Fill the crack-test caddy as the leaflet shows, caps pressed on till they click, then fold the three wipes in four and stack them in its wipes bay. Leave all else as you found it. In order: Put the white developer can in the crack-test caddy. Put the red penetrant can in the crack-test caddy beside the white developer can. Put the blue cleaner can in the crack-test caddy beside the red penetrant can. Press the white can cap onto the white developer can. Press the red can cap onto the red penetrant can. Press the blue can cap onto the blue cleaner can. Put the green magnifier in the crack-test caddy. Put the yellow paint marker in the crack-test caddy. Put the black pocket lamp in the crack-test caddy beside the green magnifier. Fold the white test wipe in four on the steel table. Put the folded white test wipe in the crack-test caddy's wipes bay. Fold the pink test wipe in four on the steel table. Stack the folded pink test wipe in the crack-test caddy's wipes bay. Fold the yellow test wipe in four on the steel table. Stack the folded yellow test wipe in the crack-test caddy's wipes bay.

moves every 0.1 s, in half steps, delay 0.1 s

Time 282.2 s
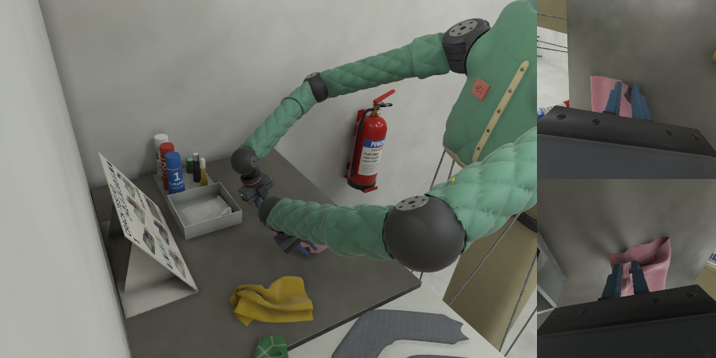C533 R501707518535593505572470562018e551628618 L537707468557581517428559463018e563597366

R498486498 L495488493
R495478497 L490482490
R496472499 L487478486
R498468500 L489472486500502502500e496490503
R500468500499498504500 L495470485501504504500e496484501
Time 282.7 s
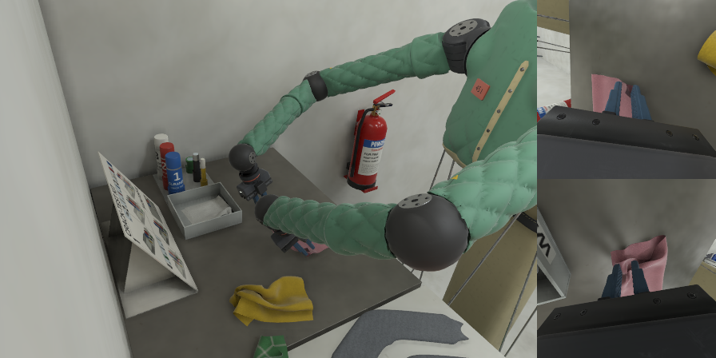C533 R500702518535593505572470562018e551626619 L534703466557581517428558463018e563594365

R500466500496496511500 L497466486501510514500e497468495
R500466502494494520500 L499466484499514525500e500466490
R503462504492494522500 L501460484498518529500e503458485
R505458503491492524500 L502458481500518531500e505452483
R505458503491492524500 L502454481500518531500e507454482
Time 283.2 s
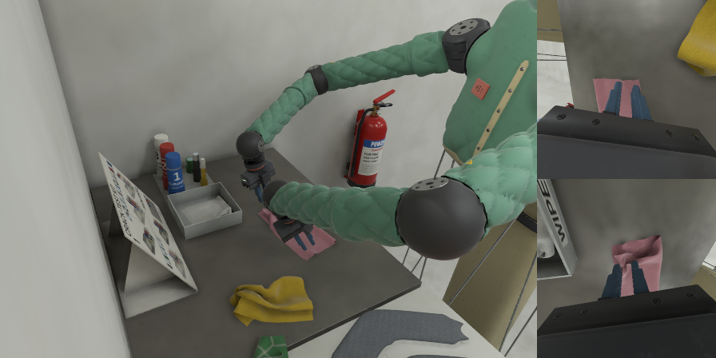C533 R500693519519598500572486568018e554622626 L533694462541591510413542473018e565582360

R505458503492492522500 L502454481500518529500e509456482
R504464501493494518500 L501462485499514525500e506464489
R504476501494496513500 L502474489499510516500e505482493
R502486500 L503484493500506508500
R502492500498500502500
